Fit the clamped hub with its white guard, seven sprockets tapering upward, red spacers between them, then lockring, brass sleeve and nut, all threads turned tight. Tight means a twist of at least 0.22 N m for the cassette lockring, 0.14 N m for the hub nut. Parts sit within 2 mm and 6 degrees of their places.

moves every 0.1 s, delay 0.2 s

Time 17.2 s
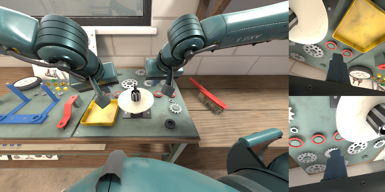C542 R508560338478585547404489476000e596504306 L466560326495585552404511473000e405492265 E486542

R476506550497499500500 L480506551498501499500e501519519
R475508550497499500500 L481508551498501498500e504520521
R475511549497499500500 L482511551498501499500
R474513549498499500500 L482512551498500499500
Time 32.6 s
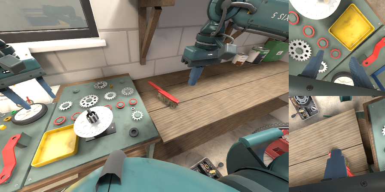C542 R545556329499600500404499474000e613516298 L418559307501600500437501422054e380507243 E486542

B500503436
B500504431
B500504432
B500503437
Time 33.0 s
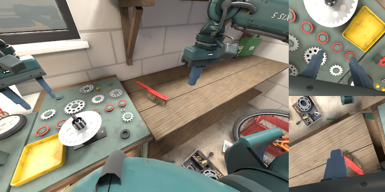C542 R545556329499600500404499474000e613516298 L418559307501600500437500422054e380507243 E486542

B501502448
B501502462
B500501479
hold
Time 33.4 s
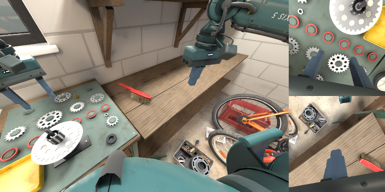C542 R545556329499600500404499474000e613516298 L418559307501600500437500422054e380507243 E486542

hold
hold
hold
hold
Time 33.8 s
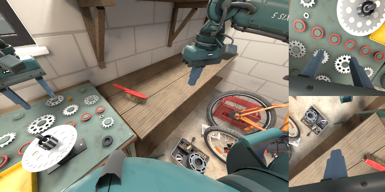C542 R545556329499600500404499474000e613516298 L418559307501600500437500422054e380507243 E486542

E502500
E518501
E547503
E582505
E611507
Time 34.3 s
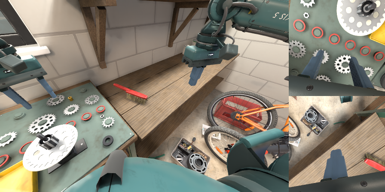C542 R547556328499600500403499475000e614516296 L419559309501600500436500423054e380507244 E487542

E627508
E627508
E610507
E578505
